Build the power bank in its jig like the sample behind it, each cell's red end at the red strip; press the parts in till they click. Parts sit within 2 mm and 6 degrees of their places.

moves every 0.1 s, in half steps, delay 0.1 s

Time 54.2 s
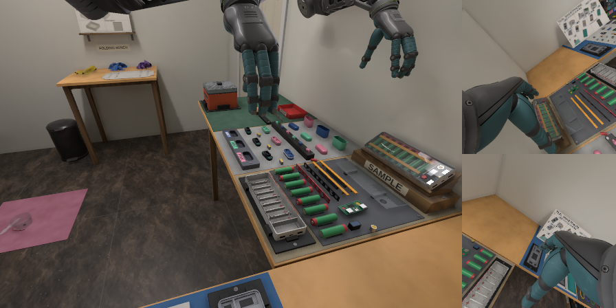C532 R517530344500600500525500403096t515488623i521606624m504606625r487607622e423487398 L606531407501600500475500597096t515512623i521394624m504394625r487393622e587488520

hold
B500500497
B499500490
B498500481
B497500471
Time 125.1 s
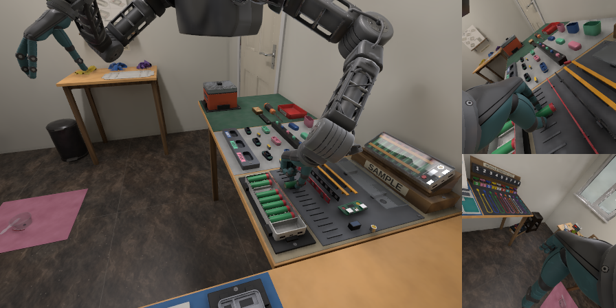C532 R390530399500600499432500427096t515488623i521606624m504606625r487607622e378526492 L552604373500600500527500404006t515468624i515438625m506456574r490460566e594515415

Lt501494498i501507498m500500497r500500497
Lt501490497i502510497
Lm500500497r500500497
L500498500m500500497r500500497
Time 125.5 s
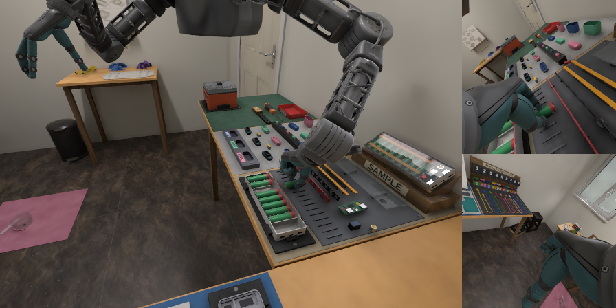C532 R390530399500600499432500427096t515488623i521606624m504606625r487607622e378526492 L552604373500600500527500404004t515467623i516439625m507456571r490460563e594515415

L500492500m500500497r500500497
L500480500m500500497r500500497
L494462499i501509497m500500497r500499497
L483450494
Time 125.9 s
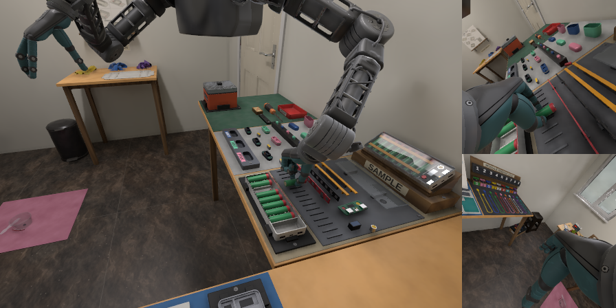C532 R390530399500600499432500427096t515488623i521606624m504606625r487607622e378526492 L551600373500600500527500404004t515467624i516439625m507456567r490460559e595513416

L456460487m500500497r500499498
L429476478
L418490475m500500497r500499498
L422498476
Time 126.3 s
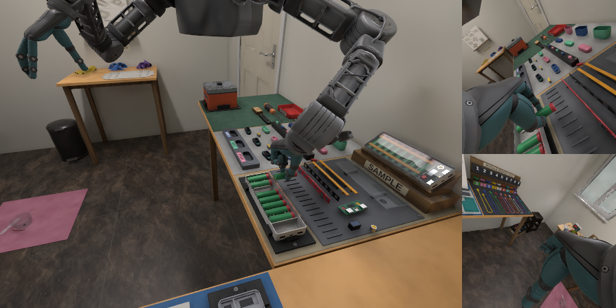C532 R390530399500600499432500427096t515488623i521606624m504606625r487607622e378526492 L538594369500600500527500404004t515467624i516439625m507456564r490458557e592514409

L437508482
L454512486
L475514492
L490512498
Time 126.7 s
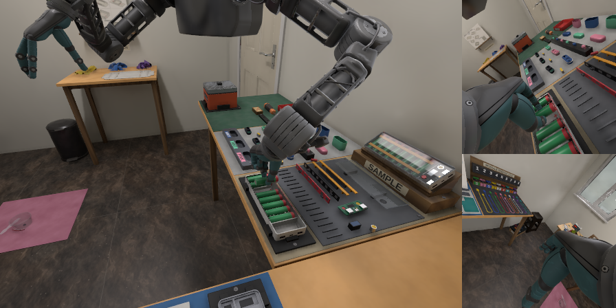C532 R390530399500600499432500427096t515488623i521606624m504606625r487607622e378526492 L528596366500600500527500404004t515467624i516439625m507456563r490458556e586517402

hold
Le502494499
hold
hold
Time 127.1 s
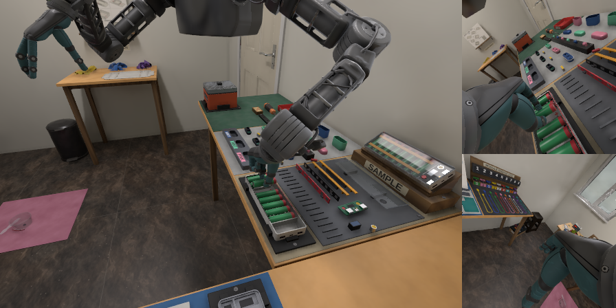C532 R390530399500600499432500427096t515488623i521606624m504606625r487607622e378526492 L528597366500600500527500404004t515467624i516439625m507456563r490458556e586517402

hold
L500506500500498500500
L500510500
L500510500
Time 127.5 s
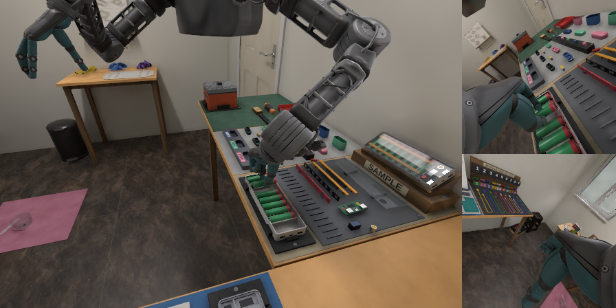C532 R390530399500600499432500427096t515488623i521606624m504606625r487607622e378526492 L528598366500600500528500404004t515467624i516439625m507456563r490458556e586518402

L498510500t501493498i501507498m500499500r500499500
Lt500498499i500502499m500499500
L500502500t500501500i500499500m500501500r500501500
Lt500502500i500498500m500501500r500501500
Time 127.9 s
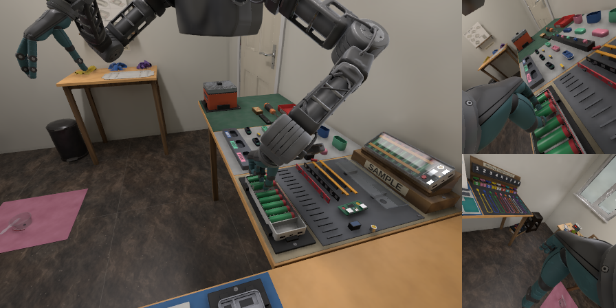C532 R390530399500600499432500427096t515488623i521606624m504606625r487607622e378526492 L528599366500600500528500404006t515468624i516438625m507455563r490457556e585518402

L500496500t500501500i500499500
Lt500501500i500499500m500500502r500500502
Lt500501500i500498500m500501505r500501505
Lt500502501m500502505r500501505
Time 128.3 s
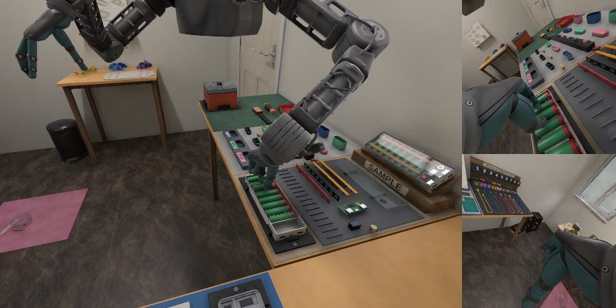C532 R390530399500600499432500427096t515488623i521606624m504606625r487607622e378526492 L528599366500600500528500404008t515469624i516437625m507457565r490459558e586518402

Lm499500507r500501506
Lt500496501i500503501m499499507r500501506
L500496498t500495500
L500492498500500502500t500494500i500504500
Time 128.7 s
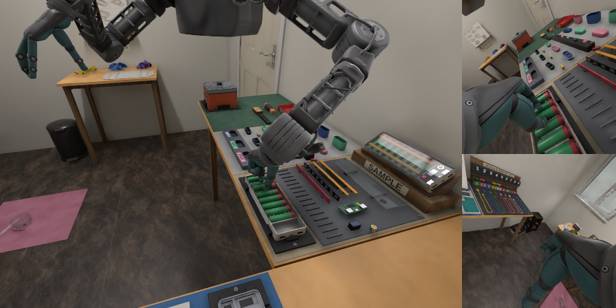C532 R390530399500600499432500427096t515488623i521606624m504606625r487607622e378526492 L528598366500600500528500404005t515468625i516437626m506457574r490460566e586518402

L500492500t500495500i500506500
Lt501488496i502513496m500500499r500500499
L500502500t500498500i500504500m501500500r500499500
L500504500t501487495i502512495m500500499r500500499
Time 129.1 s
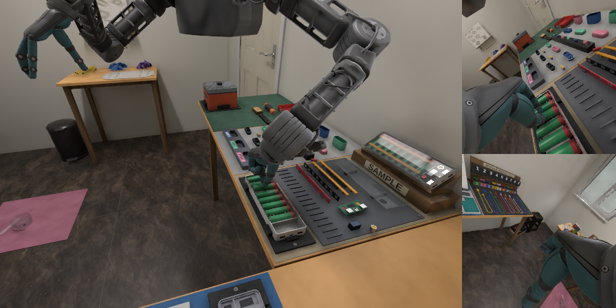C532 R390530399500600499432500427096t515488623i521606624m504606625r487607622e378526492 L528598366499600499528500404000t516459623i517446624m506456574r490460566e586518402

L500510500t499505501i499496501m500500501r500500501
L500516500t499504501i499497501
L500520500
L500524500t500498499i500502499r500500499
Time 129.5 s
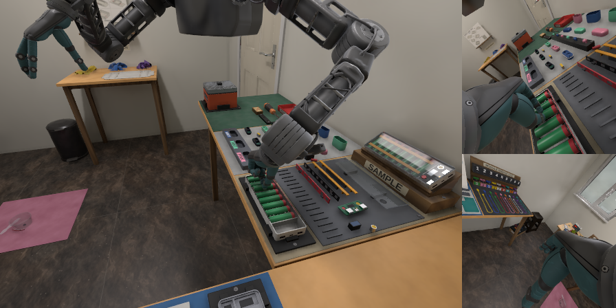C532 R390530399500600499432500427096t515488623i521606624m504606625r487607622e378526492 L528600366499600500528500404000t515462624i516444625m506456574r490460566e585519402

L500528500t501495499i501506498m500500497r500500497
L500528500
Li501506498m500500497r500500497
Lt501496499m500500497r500499498
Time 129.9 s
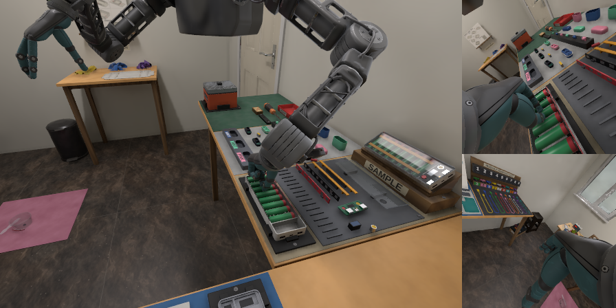C532 R391530399500600499432500427096t515488623i521606624m504606625r487607622e378526492 L528601365499600500528500404000t515460623i516443625m506456571r490460563e584520402

hold
L501526504
hold
L501522502
L501518502
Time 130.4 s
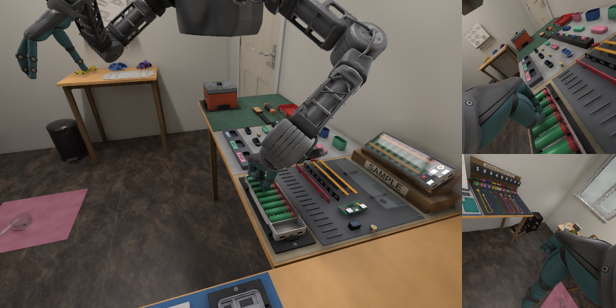C532 R391531399500600499432500427096t515488623i521606624m504606625r487607622e378526492 L528601365499600500528500404000t515460623i516443625m506456570r490459562e584520402

L502508500m500500501
L502498500t501497499i501505499
L500488502t500499500i500502500m500501500
L497478503500498500500t500501500i500498500m500500499
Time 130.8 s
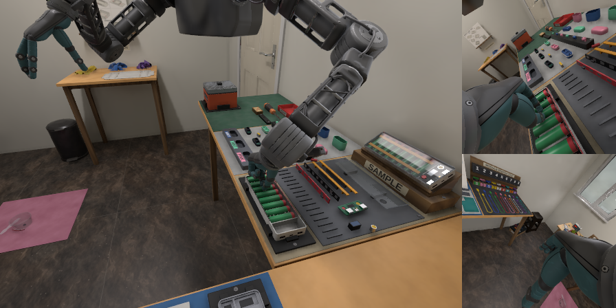C532 R390530399500600499432500427096t515488623i521606624m504606625r487607622e378526492 L528600366499600500528500404000t515459623i516445625m506456570r490459562e585519402

L492476506500482500500t500507500i499493500m500500499
L485480511500460500500t500520501i499481500m500500502r500501502
L481488518500434500500t500522501i499480500m500500502r500501503
L478494521500410500500t500517501i499486501m500500503
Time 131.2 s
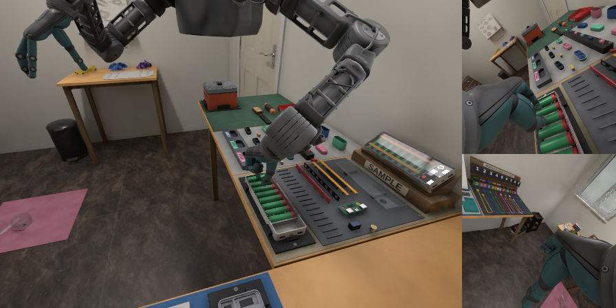C532 R390530399500600499432500427096t515488623i521606624m504606625r487607622e378526492 L525596368500600499554499416018t515476624i515428625m506457571r490460564e589519409

L478498521502398500500i500494500m500500503r500500502
L479500519502396500500t500504500i500498500
L479500517500396500500
L479502517500400500500
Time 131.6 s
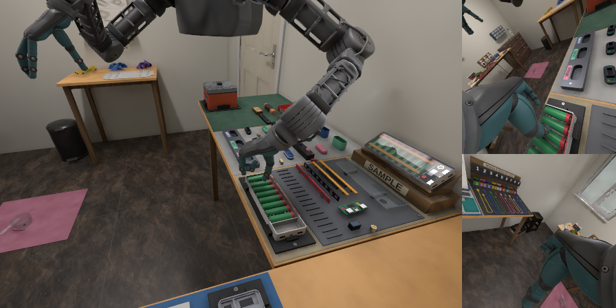C532 R390530399500600499432500427096t515488623i521606624m504606625r487607622e378526492 L520596372500600500597500476030t515484624i515422625m506457574r490460566e592524434

L484504514500414500500
L489506510500434500500
L493504504500460500500
L495504503500484502500
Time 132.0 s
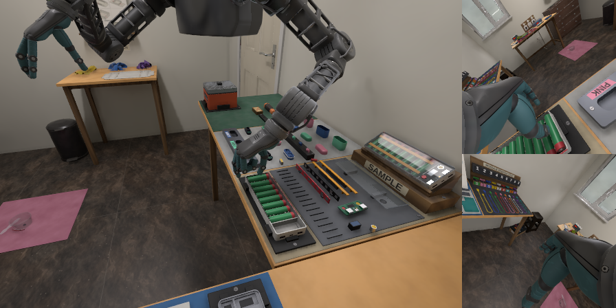C532 R390530399500600500432500427096t515488623i521606624m504606625r487607622e378526492 L518597374500600500597500526030t515485624i515422625m506457574r490460566e590528451

L500502500500496500500
L500502500
L500500500500500500500
hold
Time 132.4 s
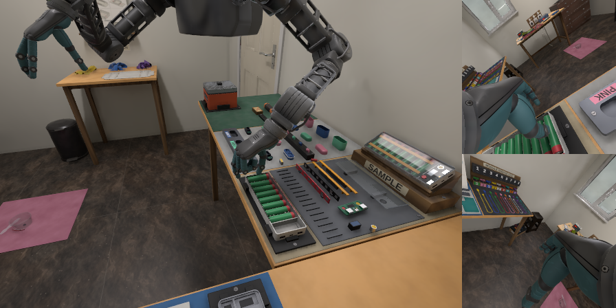C532 R390530399500600499432500427096t515488623i521606624m504606625r487607622e378526492 L517597374500600500596500528030t515485624i515422625m506457574r490460566e589528451

hold
hold
L500508500
L502514499498502500500
L502514499
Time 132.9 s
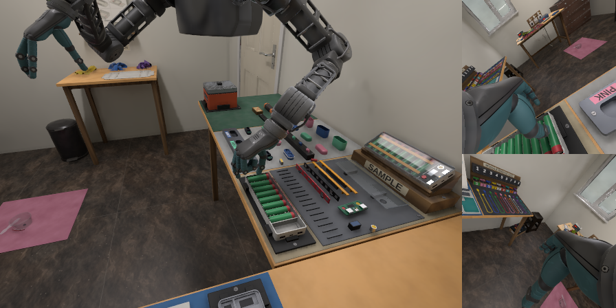C532 R390530399500600499432500427096t515488623i521606624m504606625r487607622e378526492 L518598374500600500596500528030t515485624i515422625m506457574r490460566e589528451

L500512500
L501520502
L503526505
L503528505
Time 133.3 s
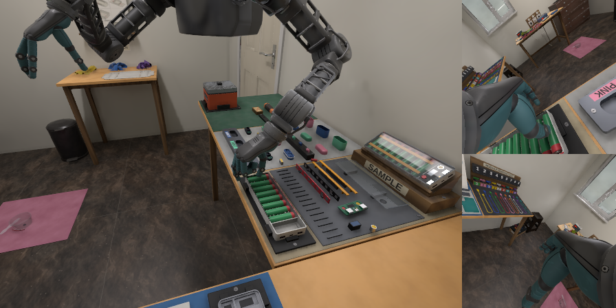C532 R390530399500600499432500427096t515488623i521606624m504606625r487607622e378526492 L518600374501600499596500527031t516485624i515422625m506457574r490460566e589529451

L504532507t498499501
L504534509
Lt496499501
Lt496499501
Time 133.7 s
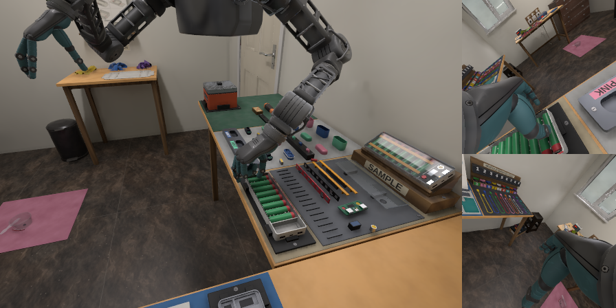C532 R391530398500600499432500427096t515488623i521606624m504606625r487607622e378526492 L518600374503600499596498528031t517485624i515422625m506457574r490460566e589529451

hold
L504530509t496499501
L503518505t495499501
L506502500t495506501i500493500
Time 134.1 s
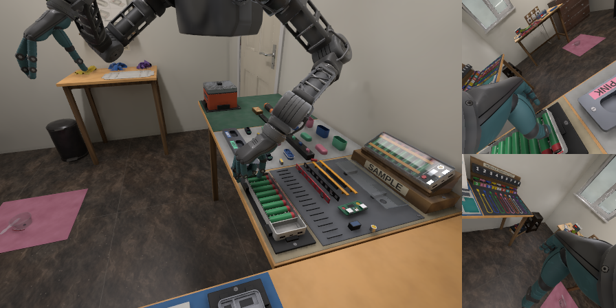C532 R390530399500600499432500427096t515488623i521606624m504606625r487607622e378526492 L518600374503600499596497528030t517485624i515422625m506457574r490460566e589529450

L525484490t495510501i500492500
L551468478t495512500
L578472468t501505500e504488516
L594488462500498502500t503500499e491506518
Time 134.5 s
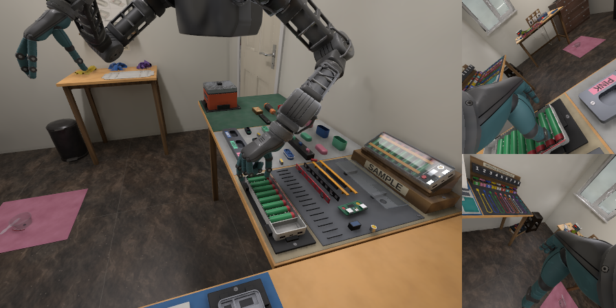C532 R390530399500600499432500427096t515488623i521606624m504606625r487607622e378526492 L525596371501600499596499527044t512494625i515414625m506457574r490460566e591526452

L599498461e496504507
L601500460500496502500
L604500458500496500500
L602500458500496500500
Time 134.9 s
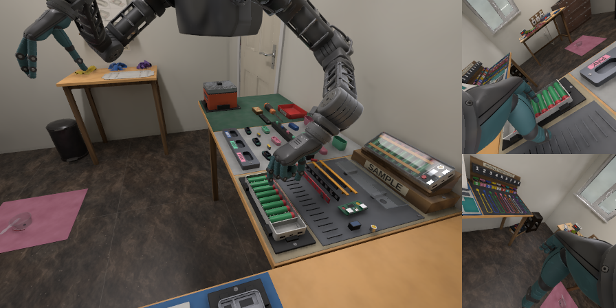C532 R390530399500600499432500427096t515488623i521606624m504606625r487607622e378526492 L547595363499600499596501530043t515493624i515414625m506457574r490460566e591526451

L599500459500496500500
L601500460500496500500
L601500462500496500500
L592502462500496500500
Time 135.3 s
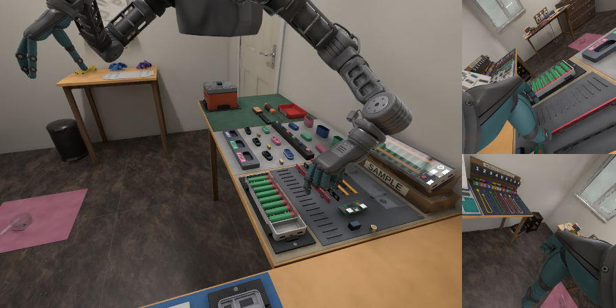C532 R390530399500600499432500427096t515488623i521606624m504606625r487607622e378526492 L569595354498600499595502532043t515493624i515414625m506457574r490460566e592525444

L576506470500496498500
L555510477
L532512488
L514510493
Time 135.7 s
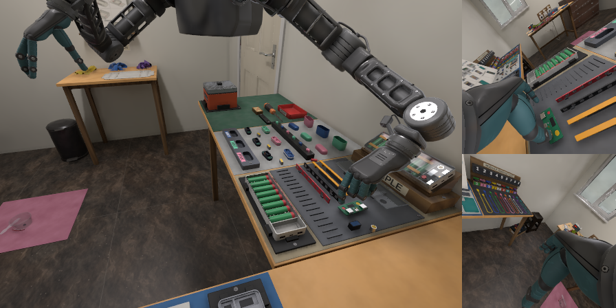C532 R390530399500600499432500427096t515488623i521606624m504606625r487607622e378526492 L584596348498600499594502534043t515493624i515414625m506457574r490460566e593525437

hold
L500504500500498500500
hold
hold
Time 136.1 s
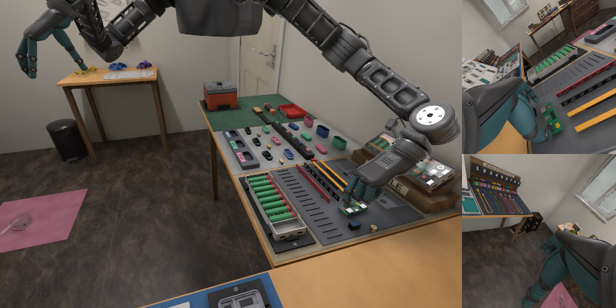C532 R390530399500600499432500427096t515488623i521606624m504606625r487607622e378526492 L585597348498600499594502535043t515493624i515414625m506457574r490460566e592525437

hold
L501510502
L501522502498498500500
L500526502
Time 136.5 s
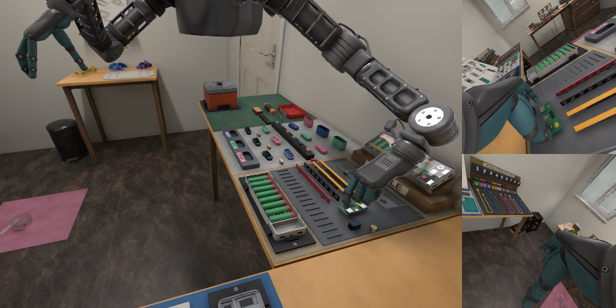C532 R390530399500600499432500427096t515488623i521606624m504606625r487607622e378526492 L585599348498600499593502536043t515493624i515414625m506457574r490460566e592526437

L498522500t500495500i500504500
L500514498t500496500m500500499r500500499
L500508498t500496500m500500501r500500501
L500506500t500497500i500503500m500500499r500500499
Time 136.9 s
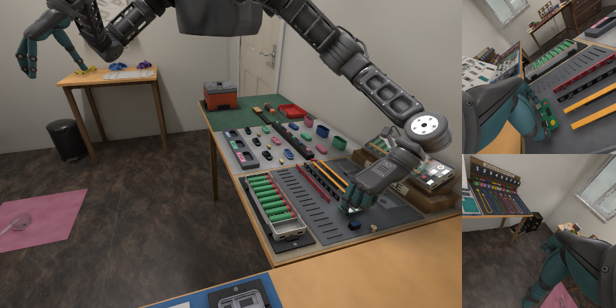C532 R390530399500600499432500427096t515488623i521606624m504606625r487607622e378526492 L585603348498600498593502536037t515489624i515417625m506457574r490460565e591527436

Lm500500498
Li500503500m500500497r500500498
L500504502t500497500i500503500r500500498
hold
